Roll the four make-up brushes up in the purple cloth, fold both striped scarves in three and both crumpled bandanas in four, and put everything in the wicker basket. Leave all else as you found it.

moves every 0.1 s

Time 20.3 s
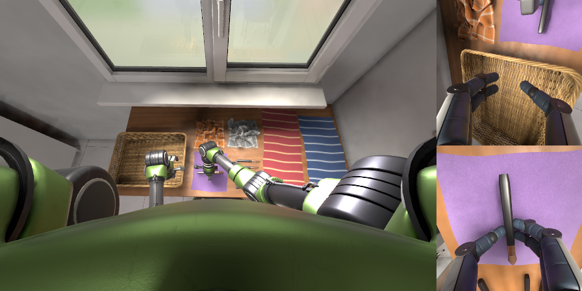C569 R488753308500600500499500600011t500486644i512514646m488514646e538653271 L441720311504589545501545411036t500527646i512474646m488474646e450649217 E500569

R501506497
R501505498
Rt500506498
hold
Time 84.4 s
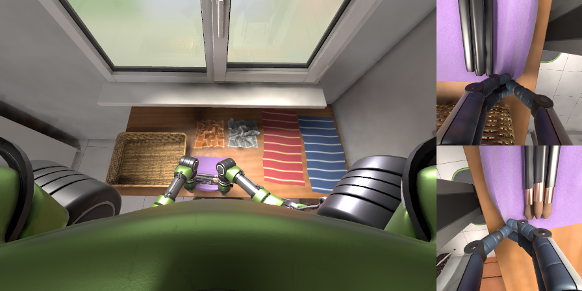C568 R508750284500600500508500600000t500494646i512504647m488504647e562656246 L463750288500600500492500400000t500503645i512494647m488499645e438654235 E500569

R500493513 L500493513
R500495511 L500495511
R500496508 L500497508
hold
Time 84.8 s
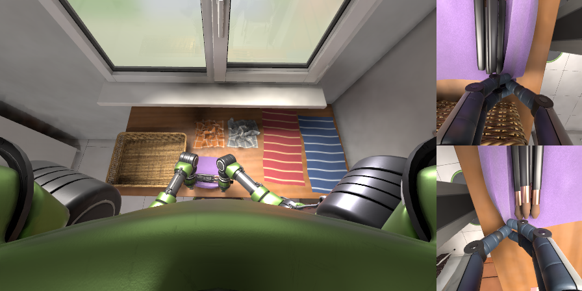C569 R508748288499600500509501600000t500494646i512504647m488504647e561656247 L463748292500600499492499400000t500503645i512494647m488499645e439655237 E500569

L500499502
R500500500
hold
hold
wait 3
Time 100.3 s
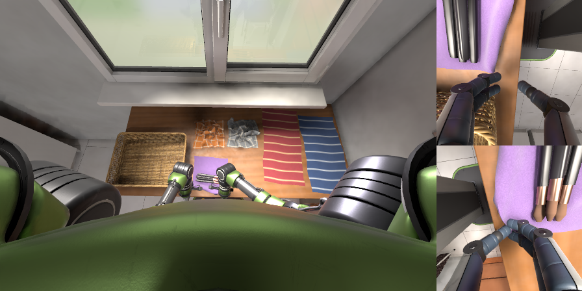C568 R508755279500600500507500600000t500494645i512505646m488505646e564656245 L459745279500600499493499400028t500523645i512478647m488478647e434651224 E500569

Rt500483500i500517500m500518500
Ri500514501m500514501
Rt500494501i500506501m500506501
Rt500499501
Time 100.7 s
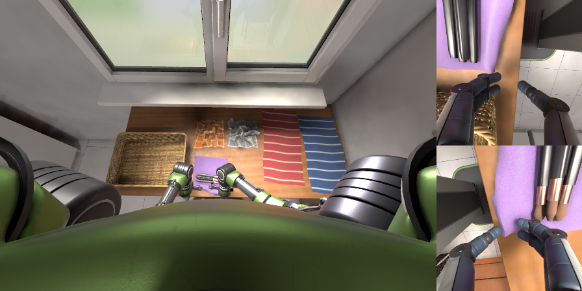C568 R508755279500600500507500600026t500478645i512521646m488521646e564656245 L459745279500600499493499400028t500523645i512478647m488478647e434651224 E500569

hold
Rm500499500
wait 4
R500495499t500492500i500508500m500508500
R500490498t500484500i500516500m500516500
R499484500501500500500t500484500i500516500m500517500
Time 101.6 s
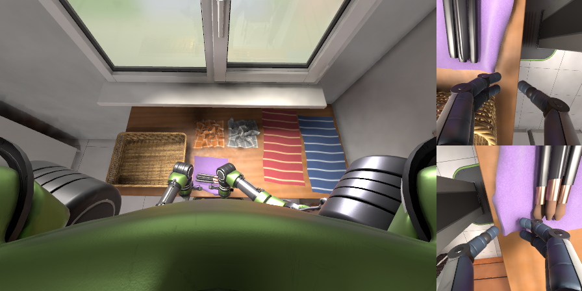C568 R508754279500600500507500600034t500474646i512525647m488524647e564656244 L459745279500600499493499400028t500523645i512478647m488478647e435651224 E500569

R498481503
R493480511502501500500
R487482518503501500500
R482486523
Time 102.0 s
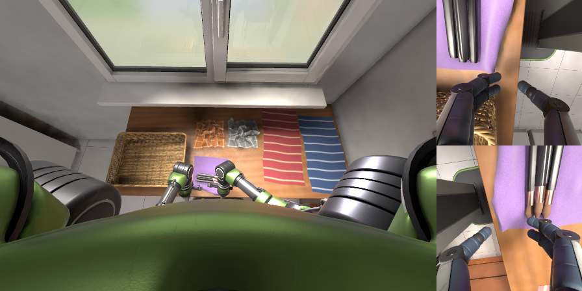C568 R507748281500600502508498600060t500461646i512538647m488538647e565655244 L458745279500600499493499400028t500523645i512478647m488478647e434651224 E500569

R480491524
R478494523
R476496522
R475497521500501500500
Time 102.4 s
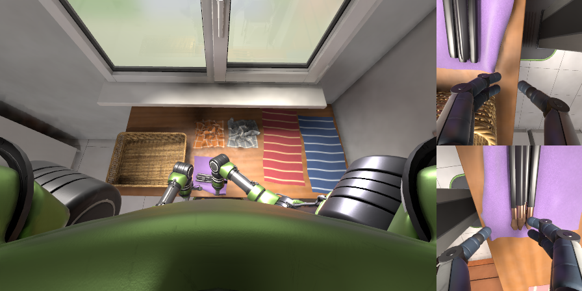C568 R499744290500600503508497600061t500461646i512538647m488539647e558656250 L459745279500600499493499400028t500523645i512478647m488478647e435651224 E500569

R474498520
R476500519
R478502517499500500500
R483505513498500500500
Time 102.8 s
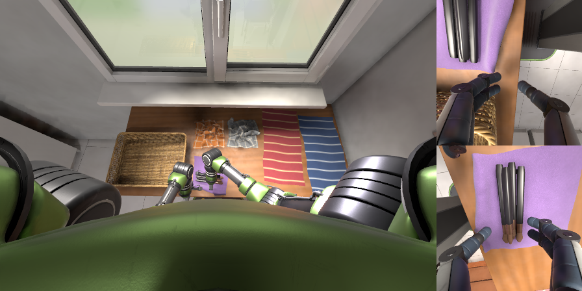C568 R492744296500600503509497600061t500461646i512538647m488539647e550656258 L459745279500600499493499400028t500523645i512478647m488478647e435651224 E500569

R487506509497500500500
hold
R497502502
hold
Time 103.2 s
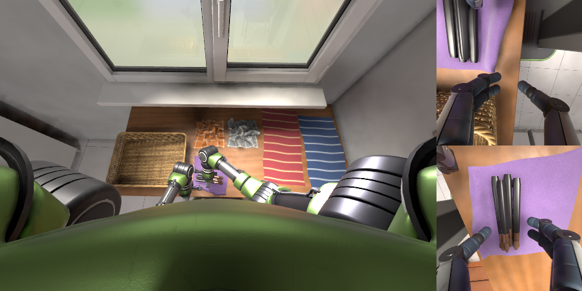C569 R487746299500600500509500600061t500461646i512538647m488539647e546655262 L459745278500600499493499400028t500523645i512478647m488478647e435651224 E500569

hold
hold
R500501499
R500504499
R500507498500501501500
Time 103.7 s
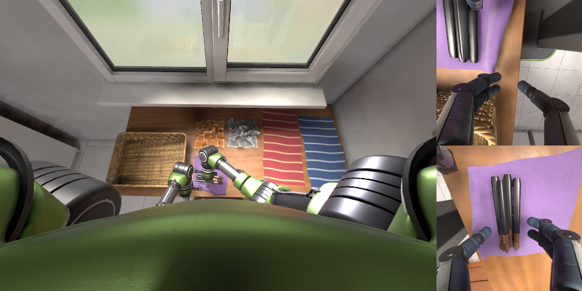C569 R487747299500600500509500600061t500461646i512538647m488539647e546655262 L459745279500600499493499400028t500523645i512478647m488478647e435651224 E500569

R500510498
R501512498500502500500
R500512499
R501513499500502500500
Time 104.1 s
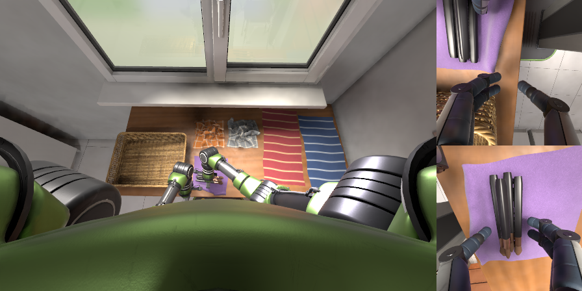C568 R487750298500600500511500599061t500461646i512538647m488539647e545655263 L459745279500600499493499400028t500523645i512478647m488478647e435651224 E500569

R500512499
R501510498
R500507499500501500500
hold
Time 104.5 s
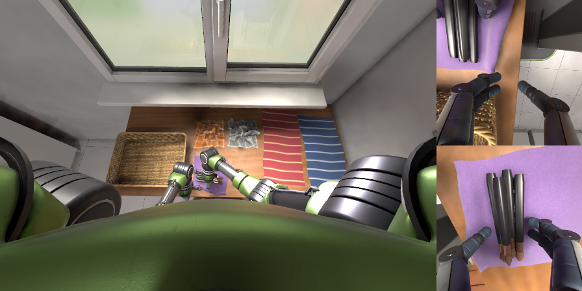C569 R487754298500600500512500599061t500461646i512538647m488539647e543655264 L459745279500600499493499400028t500523645i512478647m488478647e435651224 E500569

hold
hold
R501500499t500504500i500496500m500496500
Rt500512500i500488500m500488500
Rm500488500
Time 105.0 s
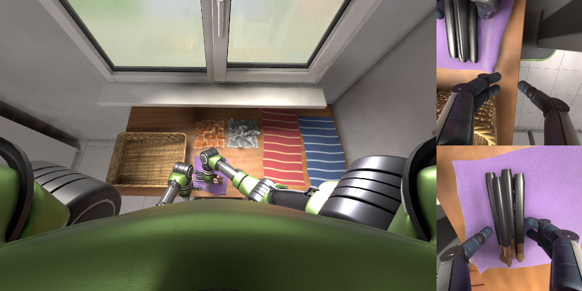C569 R487755298500600500513500599053t500465646i512534647m488535647e543655265 L459745279500600499493499400028t500523645i512478647m488478647e435651224 E500569

Rt500503499i500497499m500497500
Rt500507498i500494499m500495499
Rt500510497i500492498m500493498
Rt500511497m500492498
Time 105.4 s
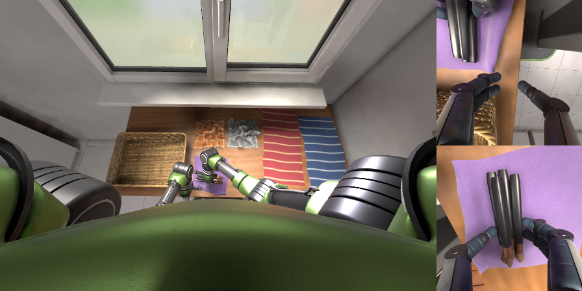C569 R487755298500600500513500599041t500471645i512529647m488529646e543655265 L459745279500600499493499400028t500523645i512478647m488478647e435651224 E500569

Rt500509498i500492498m500492499
Ri500491498
hold
hold
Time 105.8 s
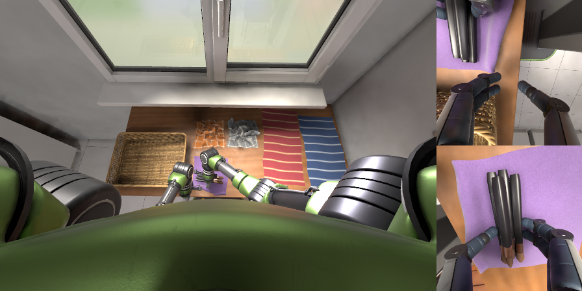C569 R487755298500600500513500599039t500472645i512528646m488529647e543655265 L459745279500600499493499400028t500523645i512478647m488478647e435651224 E500569

Ri500492498
hold
hold
hold
